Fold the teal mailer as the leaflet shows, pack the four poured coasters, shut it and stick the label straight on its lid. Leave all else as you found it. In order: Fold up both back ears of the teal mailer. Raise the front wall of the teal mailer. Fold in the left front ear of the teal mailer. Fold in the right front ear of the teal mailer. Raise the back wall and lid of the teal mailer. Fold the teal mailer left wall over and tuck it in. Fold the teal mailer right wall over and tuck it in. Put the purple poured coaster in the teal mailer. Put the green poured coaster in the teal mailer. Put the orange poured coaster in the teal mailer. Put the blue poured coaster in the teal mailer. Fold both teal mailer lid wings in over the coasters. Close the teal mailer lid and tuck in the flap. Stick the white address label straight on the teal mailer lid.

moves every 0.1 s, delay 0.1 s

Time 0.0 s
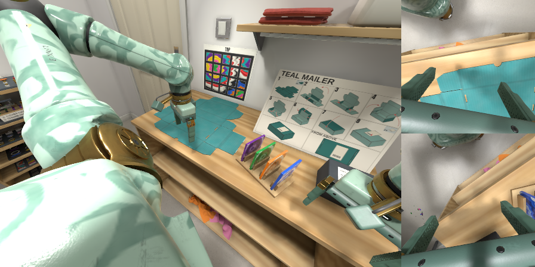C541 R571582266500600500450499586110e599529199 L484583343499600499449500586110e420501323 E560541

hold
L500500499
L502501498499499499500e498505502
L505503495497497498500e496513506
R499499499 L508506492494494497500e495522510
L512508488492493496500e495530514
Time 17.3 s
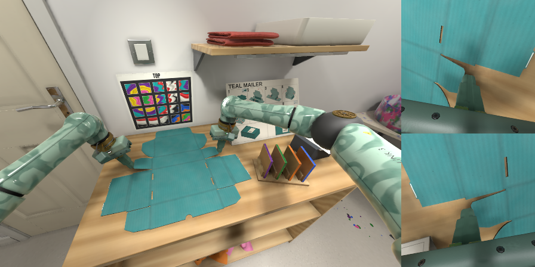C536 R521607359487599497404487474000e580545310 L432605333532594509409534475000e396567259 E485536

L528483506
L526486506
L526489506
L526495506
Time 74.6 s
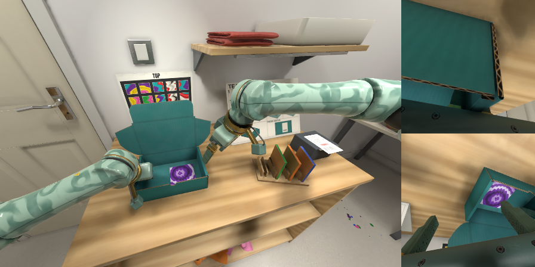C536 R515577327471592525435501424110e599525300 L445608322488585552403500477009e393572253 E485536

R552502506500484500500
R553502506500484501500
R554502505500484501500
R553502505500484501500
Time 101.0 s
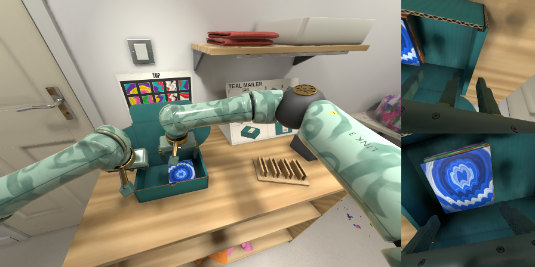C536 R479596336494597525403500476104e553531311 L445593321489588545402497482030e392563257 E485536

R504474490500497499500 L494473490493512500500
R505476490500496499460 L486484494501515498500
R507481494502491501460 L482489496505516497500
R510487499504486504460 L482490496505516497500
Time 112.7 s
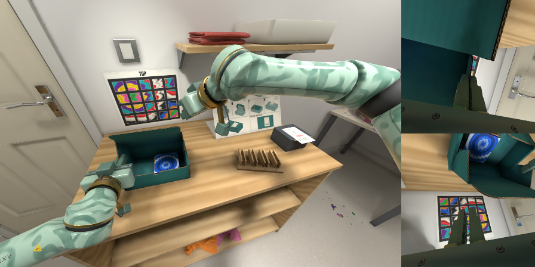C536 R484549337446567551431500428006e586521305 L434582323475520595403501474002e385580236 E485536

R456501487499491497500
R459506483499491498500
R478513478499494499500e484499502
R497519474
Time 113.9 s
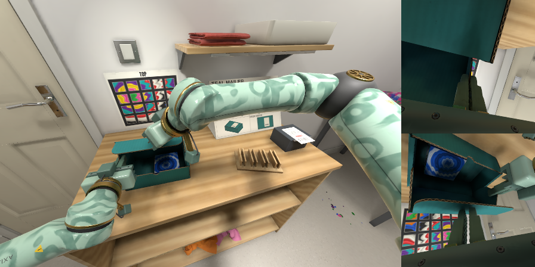C536 R466563322441570540443500418006e569524310 L434584323475520595403501474002e385581236 E485536

R500515505
R499514506
hold
hold
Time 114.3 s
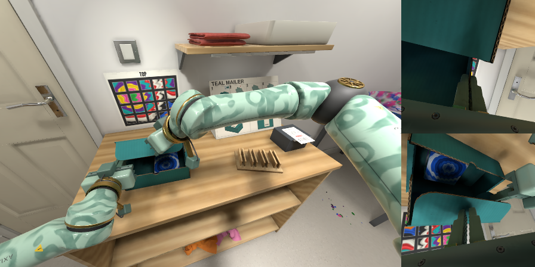C536 R465568323441570540443500418006e569528311 L434584323475521595403501474002e385581236 E485536

R501499500
R501495499
R501492499
R501492499
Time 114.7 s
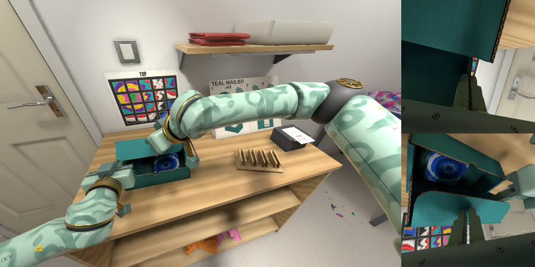C536 R465568323442570540443500418006e569527311 L434584323475521595403501474002e385580236 E485536

R501495500
R500498501
hold
hold
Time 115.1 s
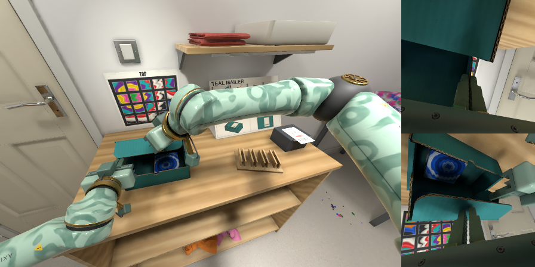C536 R466565322442571540443500418006e569526310 L434583323475521594403501474002e385580236 E485536

hold
L497501502497500500514
L497499500495501500500
L499492487490500498500e495491503
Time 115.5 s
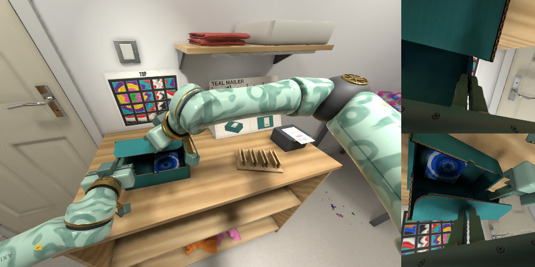C536 R466565322442571540443500418006e569526310 L433584324476523594403501475016e384580236 E485536

L499486473484500496500
L490489476482503495500
L479495487482504494504
L474495500482503494500
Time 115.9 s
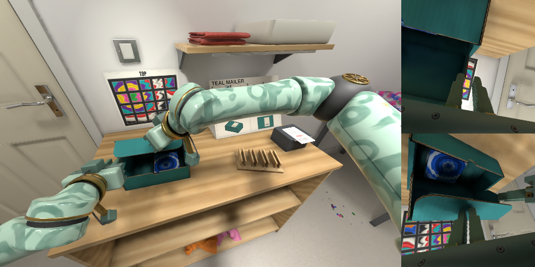C536 R466565322442571540443500418006e569525310 L432579315480542589403501477016e380574235 E485536

L474491511481502495520
R501501499500501500500 L477488523481500496500
R501502497500502500500 L481485532481498497500
R501506494 L489482539481497497500
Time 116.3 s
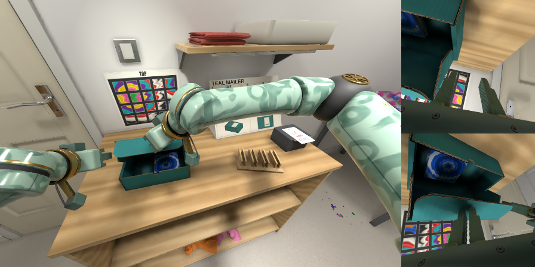C536 R466565322442571541443500418006e569525310 L421576320486565574402503479040e376563235 E485536

R502509492 L498482542481498498540
R502512492 L512492540483499498500
R502513492 L524504535486499498500
R502513493 L534514531488499498500
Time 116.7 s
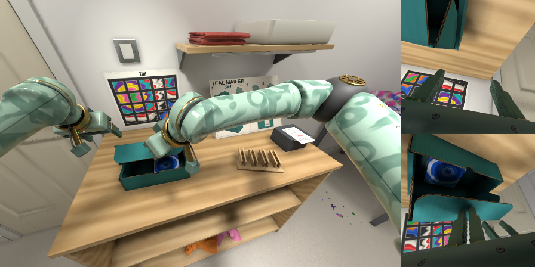C536 R466568319443571541442500419006e569527310 L420570337487584553403501476080e387553254 E485536

R502514493 L540520529489500498500
R502515494 L543522528490500498500
R501514495 L543522528490500497500
R501509497 L541521527490500497500
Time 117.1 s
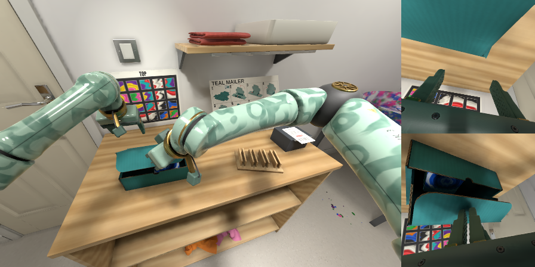C536 R467574317442571541442500419006e569530311 L435577350490592538403500475080e406550270 E485536

L538520525491500498500
R500501500 L527515517494500499500
L512507506
L502502501
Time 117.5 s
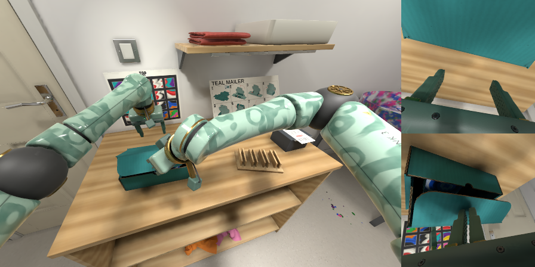C536 R467576316442571541442500419006e568531311 L450585360494597525403501475080e430546279 E485536

hold
hold
L500511499
L501527498500500501500
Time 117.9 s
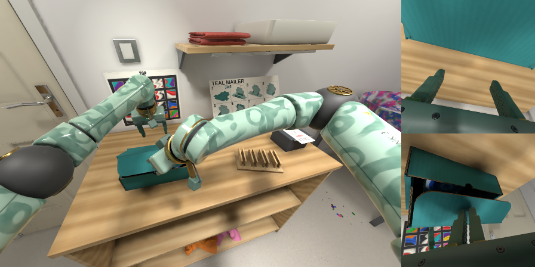C536 R467577316443571541442500419006e568531311 L451585360494597525403500475080e431546279 E485536

L501532497
L501526495
R499501502 L501516493
R498502505 L502506491
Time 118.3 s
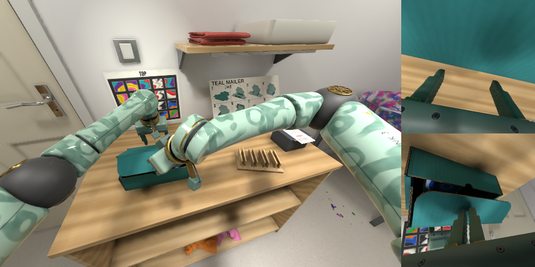C536 R467577316443571541442500419006e568531311 L451596359493597525403499475080e429553278 E485536

R498505507 L502500493
R498507508
R498507509
R498505510
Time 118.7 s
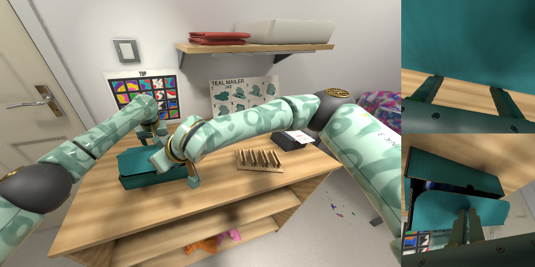C536 R467579318443571541442500419006e568533312 L451598357493596525403499475080e427555277 E485536

R497505511
R497506511
R498509506
R500514501
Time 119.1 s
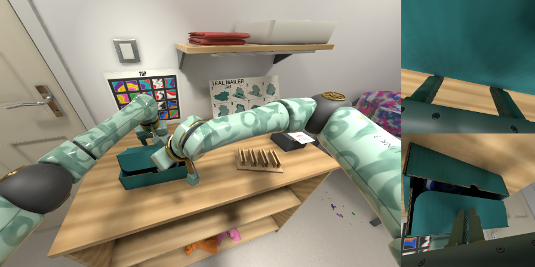C536 R466580321442571541442500418006e568535312 L451598357493596525403499475080e427555277 E485536

R500516499e499507501
R500515499
R500514498
R501513498
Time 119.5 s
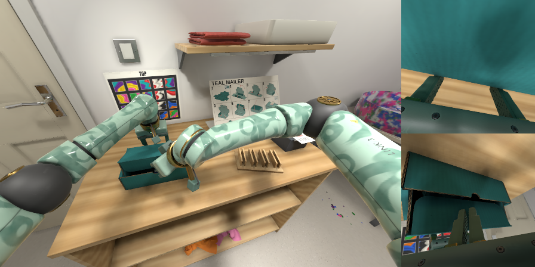C536 R466586320442571541442500418006e568538312 L451598357493596525403499475080e427555277 E485536

R502509493
R504503487
R516493487499505499500
R531483490498511498500
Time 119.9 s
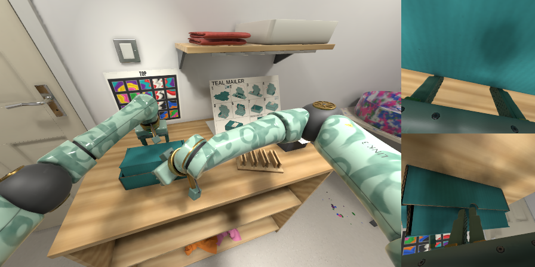C536 R467589316443571541442500419006e568540312 L452598357493597525403499475080e427555277 E485536

R528483494498511498500
R513491497
hold
hold
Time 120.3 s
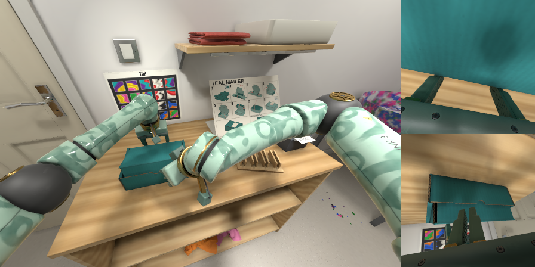C536 R477584314449573546432500426006e572535311 L452598357493597525403499475080e427555277 E485536

hold
L500499499
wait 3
R521495507503497495524 L499478502500500500460
R542492516505493491500 L499459502501500499460
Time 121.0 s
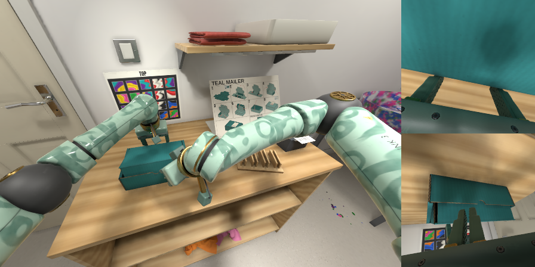C536 R477584314449573546432500426006e572534311 L452598357493597525403500475080e427555277 E485536

R552490519506491490500 L501460486502501496460
R551491519507491490500 L501475466502502492460e455504486
R548491519507491489500 L498483454502502490500
R550492519507491489500 L500485450502502490500
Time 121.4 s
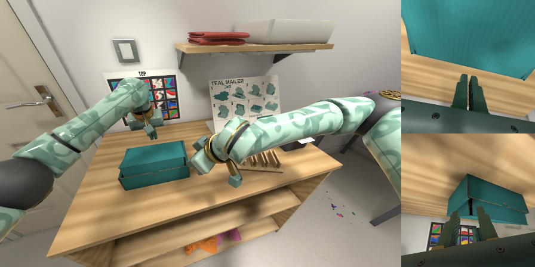C536 R496580322454575547442515420030e592532305 L451584351499596528403506477000e417551275 E485536

R552495519508491490500e544501470 L505493449501502493500
R552498519509491490500 L508504452
R551499520509490490500 L507515466
R551500520510490490500 L504521482
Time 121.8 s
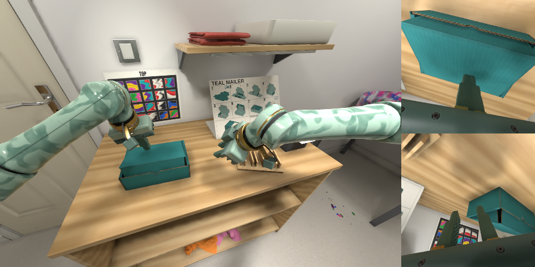C536 R518578330459576550457533416030e612533292 L453581331509595531403516480000e400555266 E485536

R550500520510490490500 L502523492499500499500
R551499520510490490500 L501521495
R551499519510490490500 L500516497
R551499518510491490509 L500512498
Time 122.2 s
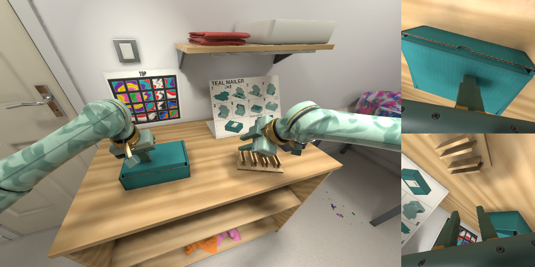C536 R539578339461574555476549416030e626538277 L455590326510595530404517479000e398560263 E485536

R551501513510492492500 L500509498
R551503507510493494500 L500507498
R553503503510495495500
R553503502510495496500e511510458 L500501498
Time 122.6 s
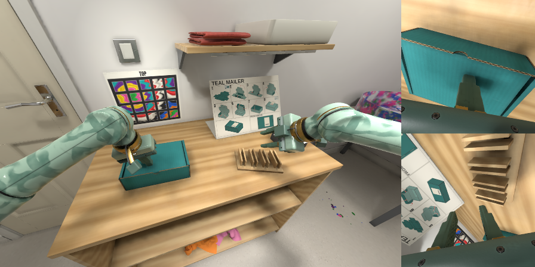C536 R561579345462570561492563423039e634542261 L455593325510595530404517480000e398563262 E485536

R553504502510495496500e509512461 L500492499
R553504502510495496500e506511465 L500483500499501501500
R553503502510495496500e504510470 L499481502498507502500
R553504501510495496500e502510474 L498487504497513504500
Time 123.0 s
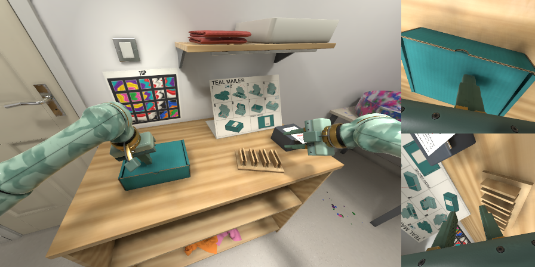C536 R584580346461563568501574432039e638546244 L455589325510595530403516480000e398560263 E485536

R553505501510495495500e500511479 L498491506496515505500
R552505502510495495500e498513484 L498491507496515505500
R553504502510495496500e498516489 L497490506497515505500
R549503501509496496500e497518494 L497491506497515505500
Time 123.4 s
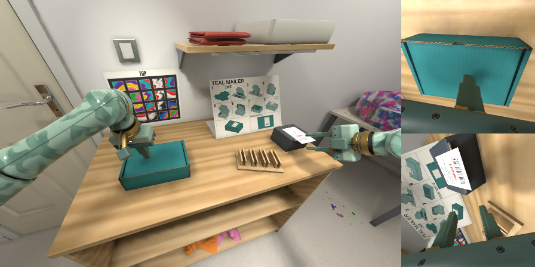C536 R607582347460555574510582444039e638551235 L454585328509597522400509500000e401555266 E485536

R531501500506497497500e498511496 L497491506497516505500
Re499504498 L497490506497516505500
L497491506497515505500
R499500500 L497492506497514505500
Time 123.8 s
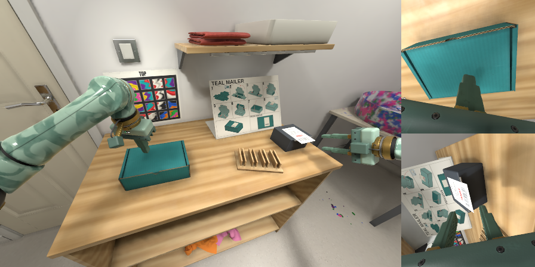C536 R621584348458549576515587452039e637557233 L452581331506599516403503523000e405552269 E485536

L498495504498509503500
L499497501
hold
hold
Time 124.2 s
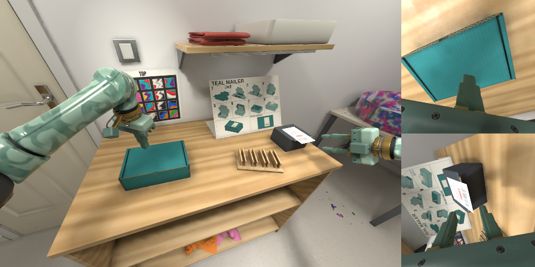C536 R621584348458549576515587452039e637557233 L451579332504599512407499536000e408549271 E485536

R498505508505501501500
R495510516510500503500
R493512521511500504500
R492510522511500503500
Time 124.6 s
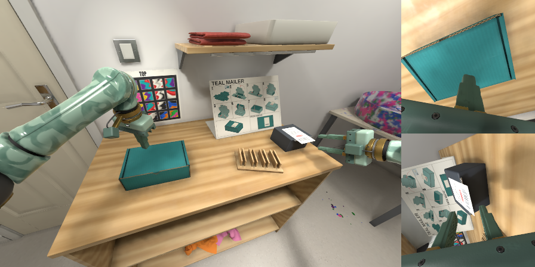C536 R620586351458543580513590458039e637559235 L451579332504599512406499535000e408549271 E485536

R492506519507500502500
R493502514
R496500507
hold
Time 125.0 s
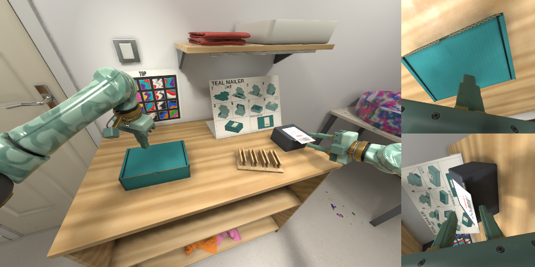C536 R616589359456534583510594467039e635563241 L451579332504599512406499535000e408549271 E485536

R500499499
R500499499500501500461
hold
hold
